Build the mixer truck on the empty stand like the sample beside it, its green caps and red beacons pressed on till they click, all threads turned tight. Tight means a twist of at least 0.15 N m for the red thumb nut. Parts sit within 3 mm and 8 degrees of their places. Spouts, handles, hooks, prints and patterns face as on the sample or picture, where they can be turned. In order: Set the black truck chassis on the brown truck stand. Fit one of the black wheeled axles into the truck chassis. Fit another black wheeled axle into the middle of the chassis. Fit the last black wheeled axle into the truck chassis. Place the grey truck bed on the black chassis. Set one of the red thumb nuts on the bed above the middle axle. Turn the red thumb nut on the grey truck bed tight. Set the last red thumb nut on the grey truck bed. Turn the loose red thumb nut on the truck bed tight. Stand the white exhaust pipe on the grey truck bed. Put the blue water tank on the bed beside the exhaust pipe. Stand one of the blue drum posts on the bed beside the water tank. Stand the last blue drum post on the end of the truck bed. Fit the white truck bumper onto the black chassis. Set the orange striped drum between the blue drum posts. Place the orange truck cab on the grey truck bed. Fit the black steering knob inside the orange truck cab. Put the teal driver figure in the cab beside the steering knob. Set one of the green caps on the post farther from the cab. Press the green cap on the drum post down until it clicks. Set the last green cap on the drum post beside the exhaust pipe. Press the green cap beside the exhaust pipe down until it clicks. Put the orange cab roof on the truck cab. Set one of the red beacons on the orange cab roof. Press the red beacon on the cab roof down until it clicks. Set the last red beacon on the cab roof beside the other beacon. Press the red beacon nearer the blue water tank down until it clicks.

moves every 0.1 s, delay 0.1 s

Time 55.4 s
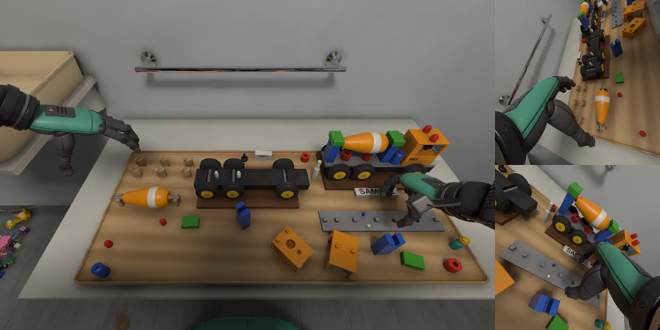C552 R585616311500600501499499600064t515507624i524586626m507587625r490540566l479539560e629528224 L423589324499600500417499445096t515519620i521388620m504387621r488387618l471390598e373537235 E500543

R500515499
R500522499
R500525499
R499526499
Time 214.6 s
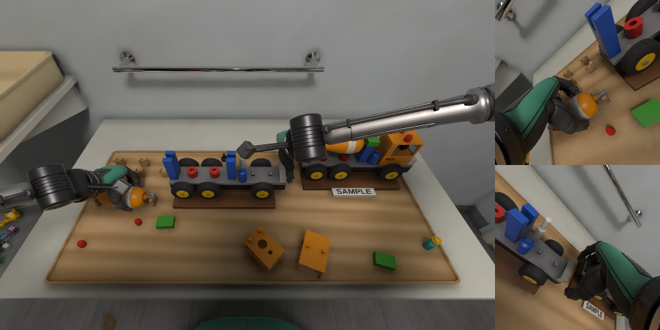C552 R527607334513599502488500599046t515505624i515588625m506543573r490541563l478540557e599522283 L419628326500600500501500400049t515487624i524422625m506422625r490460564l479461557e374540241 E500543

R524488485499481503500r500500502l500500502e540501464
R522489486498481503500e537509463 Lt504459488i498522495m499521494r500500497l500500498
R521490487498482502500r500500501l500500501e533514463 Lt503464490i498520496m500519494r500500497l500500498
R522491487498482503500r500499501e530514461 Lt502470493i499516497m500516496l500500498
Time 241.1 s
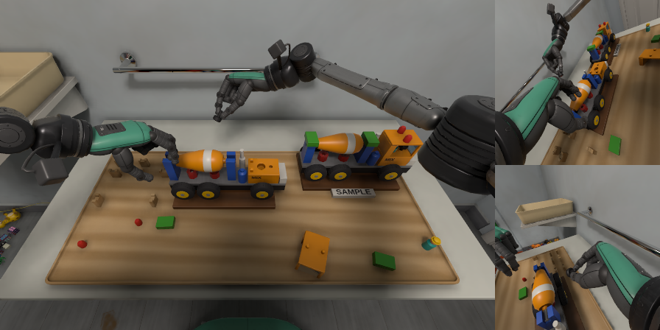C552 R485585358441566453429486569000t516539624i516558625m507544567r490542560l478541554e574551293 L456589320529595511431529434042t515481624i523424626m506425625r490460566l479461559e378563230 E500543

R511494484486505515500e522526485 L517492500506496481500t501479496i499511498m500510497r500500497l500499498
R511496483486505515500t501508498i501493498m500500499r500500499l501500499e521529483 L516492501506496481500t500498500i500502500m500502500r500500499l500499500
R511498482486505515500t501509497i501492498r500501498e519529481 L516492501506496481500t499505501i500498501m500498501r500500501l500500501
R511500481485505515500t501510496i501490497m500501498l500501498e517531478 L516493501506496481500t499511502i501495501
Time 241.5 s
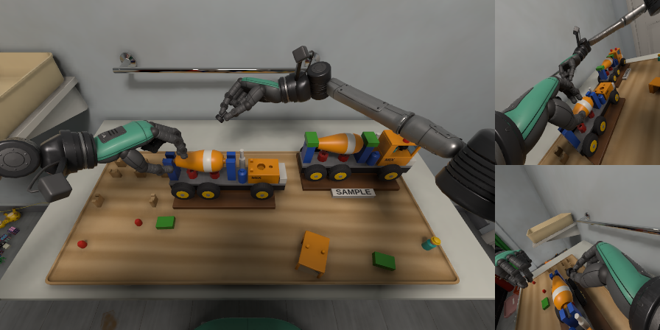C552 R488581352426542447437487577000t515540625i516558625m507544566r490542559l479541554e583562287 L463585321552583521445551434025t515471623i523431625m506431624r490460565l479460558e383572224 E500543

R511500481486505515500t501508497i501491497m500501498r499501498e514532475 L516493501506496481500r500500501
R511502480486505515500t501507498i501492498l500500499e512535472 L517493500506496481500
R511503478486504515500t501508498i501491497e509535469 L518493500506497481500e537539485
R512503477486504515500t501510497e509532468 L518493501506497481500e544541486
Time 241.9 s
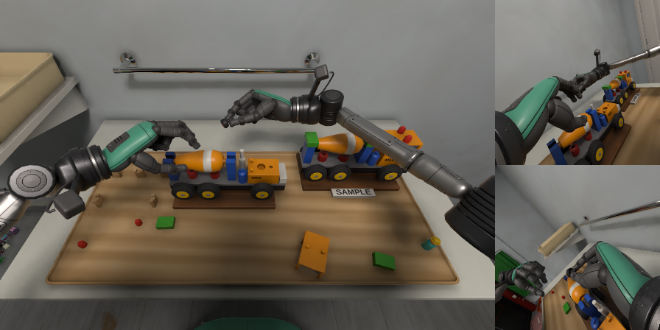C552 R492580345418519447444490583000t515540624i516557626m507545564r490543557l478542552e587572279 L470583322568567529462567436037t515479624i524427625m506427625r490460566l479461560e390582219 E500543

R513502477486505515500t502511496i502490496m500500499r500500499l500500499e508530465 L519492502506496481500e548537487
R513502476486505515500t502513496i502489496e506530462 L521492501505496481500
R512501475487504514500r500501499e503528461 L521491501505497483500
R511501477488504512500t501512496e501524463 L520492501505497485500
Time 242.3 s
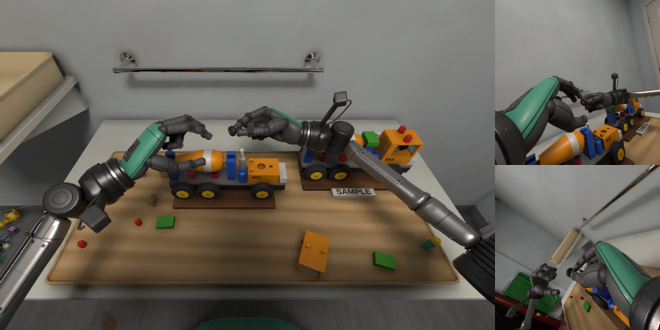C552 R497580336413492451452496587000t515540625i516557625m507545563r490542556l478541551e591584265 L478579322582544537484579441038t515479624i524427625m506427625r490460566l479461560e408597214 E500543

R509501481491503509500e500517470 L516493501504497489500
R507501486494502507500t501510496i502490496e500511478 L512495501502498492500
R504500493t501506498i501493498e499506489 L506497501
R501500498t501505498i501495498m500500501r500499501l501500501
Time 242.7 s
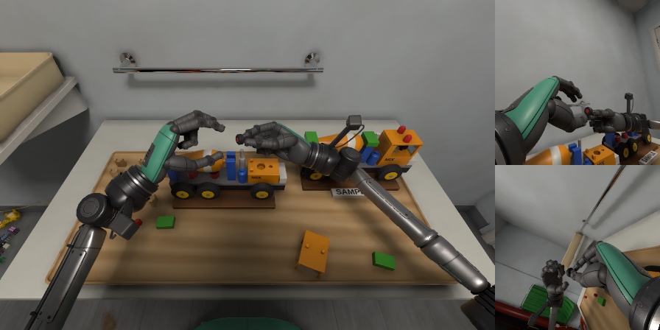C552 R501580328413474458456502590000t515540625i516557625m507545563r490543556l478541551e591592251 L486576323586527542501583445038t515479624i524427625m506427625r490460566l479461560e423603212 E500543

Rm500499502r500499502l501500502
Rm500499503l501499502
Rr500499502
hold
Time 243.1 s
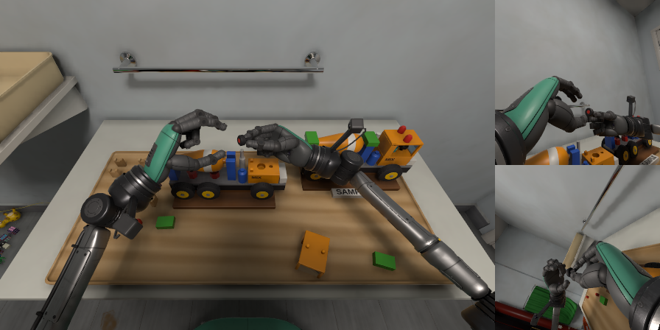C552 R501580328413473458456502590000t515540624i516558625m507544566r490542558l479541553e591592251 L486575323586527542501583445038t515479624i524427625m506427625r490460566l479461560e423603212 E500543

hold
L500501499
hold
hold
L501500500
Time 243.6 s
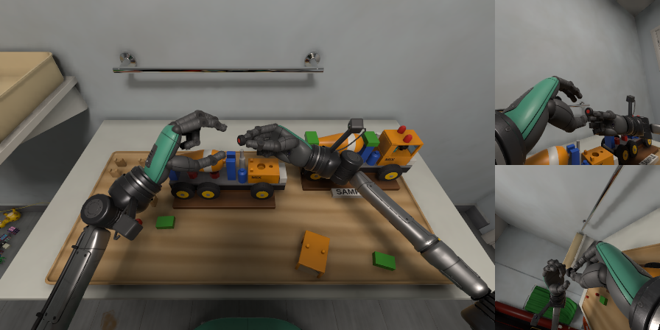C552 R501580328413474458456502590000t515540624i516558625m507544566r490541559l479540553e591592251 L486576323586527542501583445038t515479624i524427625m506427625r490460566l479461560e424603212 E500543

L505502502500499500500
L509504504500498500500
L513506505499497500500
L514506506498497501500
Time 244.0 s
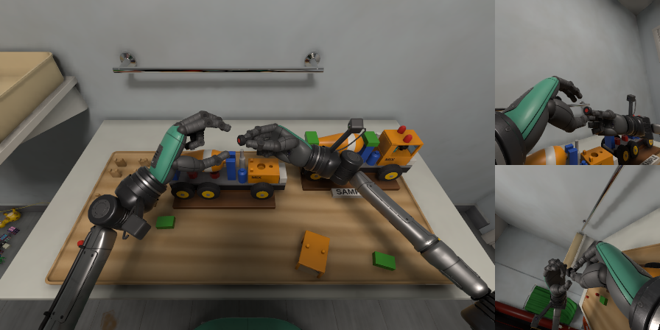C552 R501580328413474458456502590000t515540624i516558625m507544566r490541559l479540553e591592251 L488577324586527544502583444038t515479624i524427625m506427625r490460566l479461560e425604212 E500543

L514504506
L512503506500499500500t500497500i500503500m500502500
L509503505t500494500i500505500m500505500
L507502504i500505500
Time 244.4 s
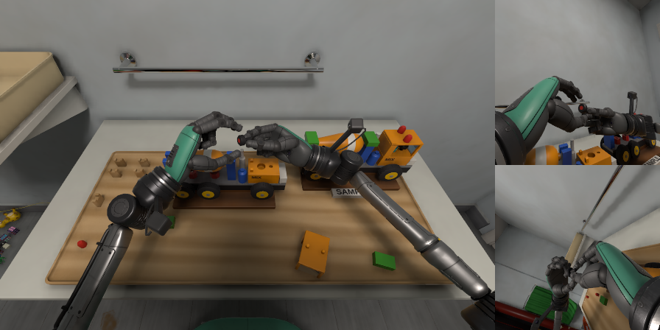C552 R501580328413474458456502590000t515540624i516558625m507544566r490541559l479540553e591592251 L494579327585528545503582443035t515478624i524428625m506428625r490460566l479461560e427604215 E500543

Lt500495500i500505500m500505500
Lt500496500i500505500m500505500
Lt500496500i500505500
L500500500t500496500i500505500m500505500
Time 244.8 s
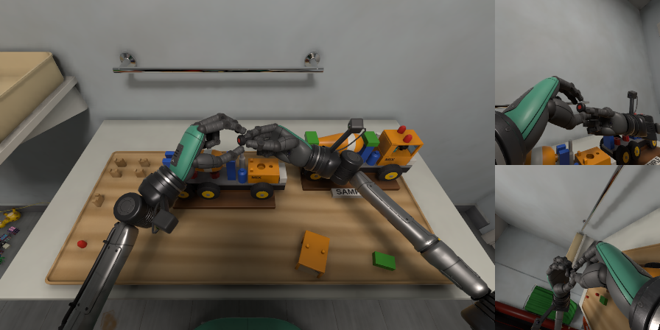C552 R501580328413474458456502590000t515540624i516558625m507544566r490541559l479540553e591592251 L495579327584528546503582444021t515471624i524436625m506435625r490460566l479461560e428605216 E500543

Lt500496500i500505500m500505500
Lt500501500i500506500m500505500
Li500501500m500505500
Lt500497499i499502499m501500500
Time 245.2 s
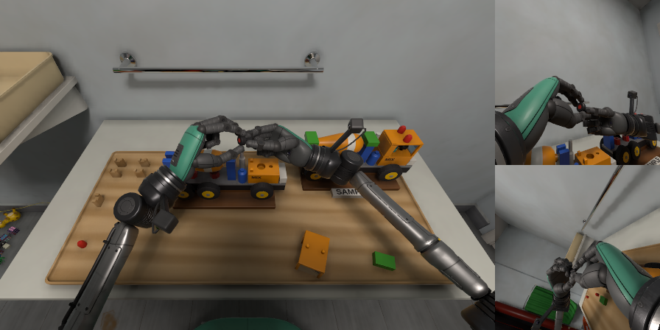C552 R501580328413474458456502590000t515540624i516558625m507544566r490541559l479540553e591592251 L495579327584528546503582443017t515471625i524439626m506439625r490460566l479461560e428605216 E500543

Lt501489498i499504499m500501499r500500499l500500499
Lt502483496i499507498m500504498r500500497l500500497
Lt501486497l501500497
Rt500503499i500497499 Li498509497m500506497r500500497
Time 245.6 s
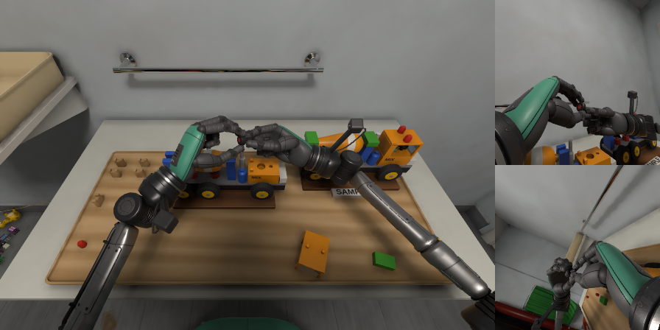C552 R501580328413474458456502590000t515540624i516558625m507544566r490541559l479540553e591592251 L495579327584528546503582443015t515469624i525439626m506439625r490460564l479461557e428605216 E500543

Rt499500500i500499500 Lr500500497l501499497
Rt500499500i500501500 Lr500500497
Rt500498500i500502500 Lt502487496i499508498m499505498r500500497
Rt501497500i500502500 Lr500500497l500500498
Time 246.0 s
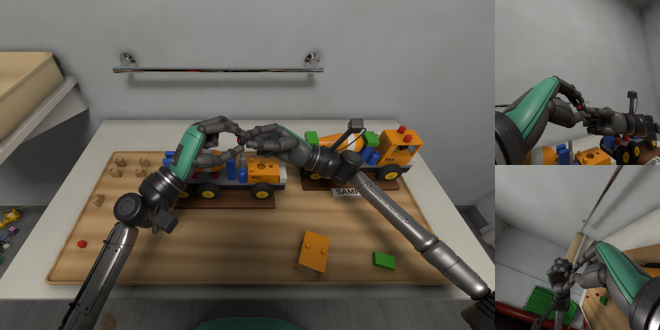C552 R501580328413474458456502590000t515538624i516559625m507544566r490541559l479540553e591592251 L495579327584528546503582443015t515469625i524439626m506440625r490460561l479460555e428605216 E500543

Ri500503500
R500500500t500491500i499506500m500500502r500500502l500500502 Li498508497r500499497l500500498
Ri499505500m500499505r500500503l500500503
Ri499502500r500500504l500500503
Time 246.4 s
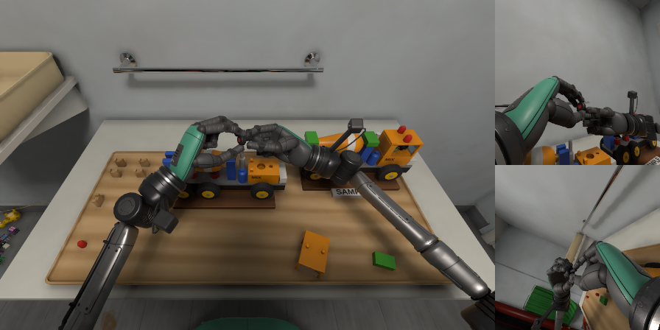C552 R501580328413474458456502590008t515531624i516565625m507544568r490541561l478540555e591592251 L495579327584528546503582443014t515469624i524439626m506440625r491459557l479460552e428605216 E500543

Rm499500505l500500503 Lr499499499l500499499
Rm499500502r500500502
Rm499500502r500500502l500500502
Rm500500502 Lr500499499l500499499
hold
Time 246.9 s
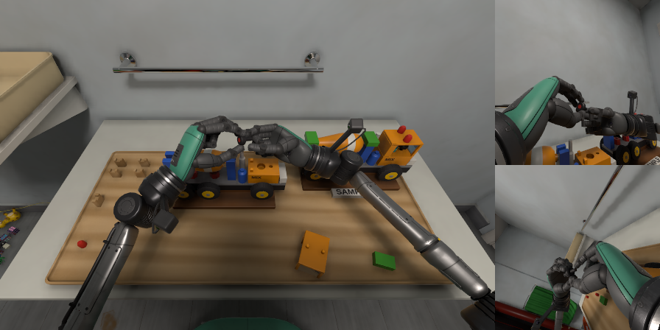C552 R501580328413474458456502590010t515529624i515565625m506543573r490541564l478540558e591592251 L495579327584528546503582443014t515469624i524439626m506440625r490458556l478459551e428605216 E500543

R505501502r500499501l501499501
R513504506
R522505507502499497500t500499500i500501500r500499501
R526505504507498492500
R527504500511497487500
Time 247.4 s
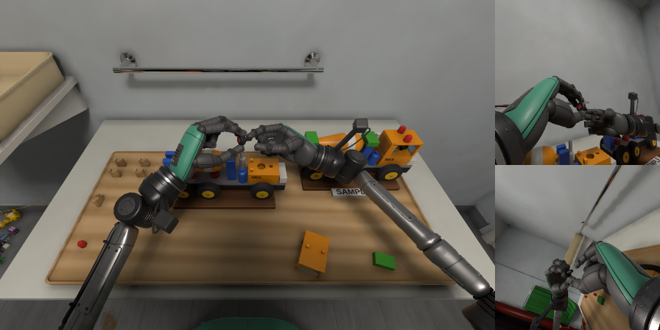C552 R507581330413477457455501589010t515528624i515565625m506543574r490540566l479539559e594590252 L495579327584528546503582443014t515469624i524439626m506440625r490458556l478458551e429605216 E500543

R524503497512496485500
R521501496513496484500 L501501500499500501500
R519501496513496484500 L503503502498500503500
R517501496512496485500 L507505503496500507500
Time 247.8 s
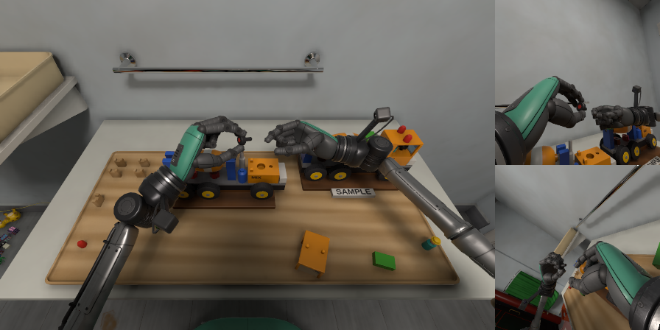C552 R517584329413503451451496587011t515528624i515566625m506543574r490540566l479539559e601584253 L495580328584529545502582443014t515469624i524439626m506440625r490458556l478458551e426605217 E500543

R514501496511496487500e516483503 L509506504495500510500
R513500496510496487500e514483502 L509506505495500511500
R513501496511497486500e513484501 L509506506494499513500t501487496i498509497r500499500
R515499495512496485500e513484499 L511507507492499516500
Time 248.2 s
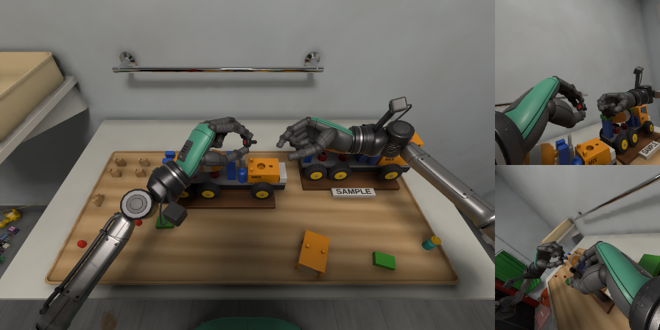C552 R523585327419527449445493583011t515528624i515566625m506543574r490540566l479539559e607577254 L498583329579543543491578438014t515469624i524439626m506440625r490458556l478458551e418602224 E500543

R516501494513496485500e513484499 L511509508490498519500
R515500495513496485500 L510509508490498519500
R513501495513496485500 L510508507490498519500e522504521
R513501495512496484500 L510508507491499519500e512500528
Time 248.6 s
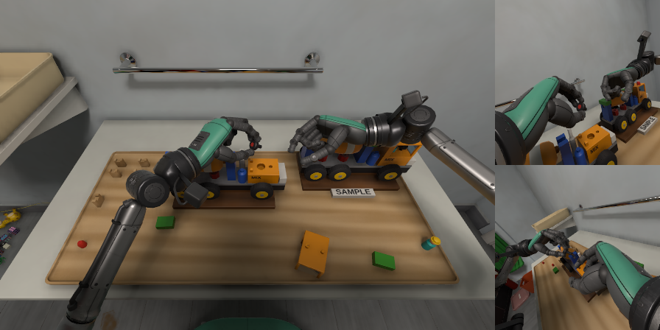C552 R528587325428549452440490579011t515528624i515566625m506543574r490540566l479539559e611572254 L502587332567563538477567429014t514469624i524439626m506440625r490457556l478458551e430606227 E500543

R513500494513496484500 L511507507491499519500m500504499e502496535
R514500494513496484500 L511507506491499518500e500493538
R514501494513496484500 L511508506491499518500e502491539
R514501494512496484500 L512508506491500518500e501487541
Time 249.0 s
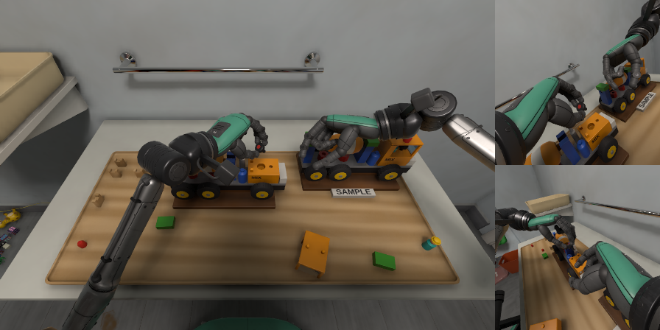C552 R535588323446574460433490574011t515528624i515566625m506543574r490540566l479539559e617564251 L506591334545585528462547420014t514469624i524439626m506440625r490457556l478458551e433603244 E500543

R513502493512496484500 L513508506491500518500e502484543
R514502493513496485500 L512510507491500519500t502487496e501480544
R514503493513496485500 L513511507491500518500e506479542
R515502493513496484500 L513511507491500518500t503486496i498510497m500505498e506475541
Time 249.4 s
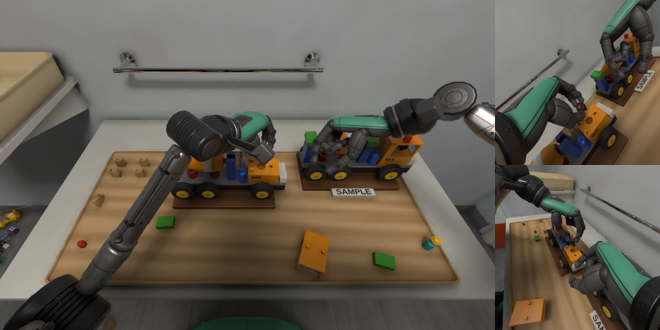C552 R541590321463588471428493569011t515528624i515566625m506543574r490540566l479539559e620559249 L509595337525595518454528416014t514469624i524439626m506440625r490457556l478458551e433598257 E500543

R516503492512496484500 L512512505492499516500e506476536
R517503492512496484500 L510512505494499514500e505478530
R517505492512496486500 L507513503495500509500e503484519
R516504492511497487500 L504511502497500505500e500490511
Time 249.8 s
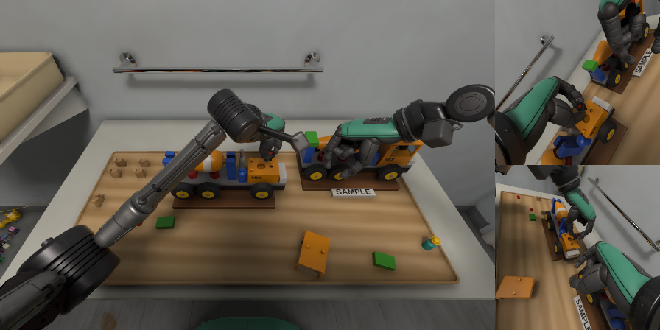C552 R548592319485598486423497564011t515528624i515566625m506543574r490540566l479539559e624553244 L513600339502600507451507413014t515469624i524439626m506440625r490457556l478458551e435589271 E500543

R514503493508498490500 L501507500
R511503494505498493500 L500503499500500501500
R506501497503499496500
L500500500
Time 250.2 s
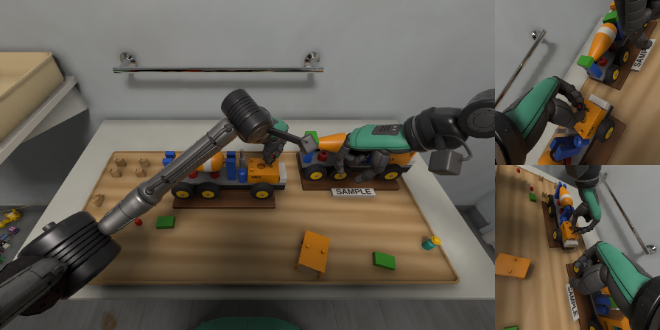C552 R554594317499600498421501561011t515528624i515566625m506543574r490540566l479539559e627546239 L513603339497600504451502413014t515469624i524439626m506440625r490457556l478458551e436586274 E500543

R500500500
hold
hold
L500500499500500499500
L500502498500500498500
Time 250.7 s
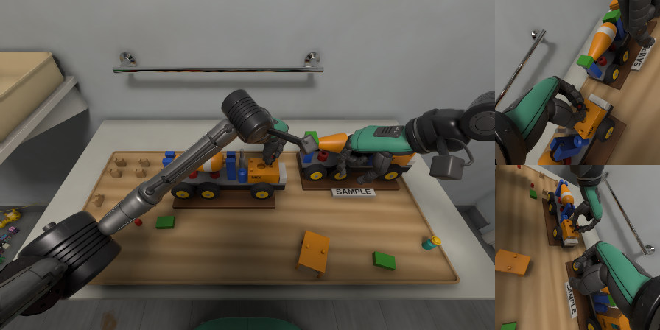C552 R555594317501600500421501561011t515528624i515566625m506543574r490540566l479539559e627545238 L513603339497600504451502413014t515469624i524439626m506440625r490457556l478458551e436586274 E500543

L500504498501500498500
L500506498501500498500
L500506499
L500506500
